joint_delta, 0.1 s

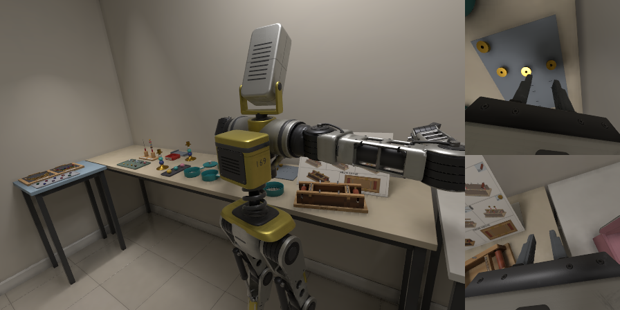R joints 93 99 -96 123 -106 44 20, 439 -396 219, 70 12 -70, 18 -98 0, 29. L joints 63 41 -58 66 64 -93 -86, 546 339 81, 2 3 -100, 97 -25 1, 41. Torso joints 466. Base. Camera -583 -589 592, 59 74 -31, 75 -65 -11

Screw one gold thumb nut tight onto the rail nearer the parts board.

L526462511379498513501500 B500500500
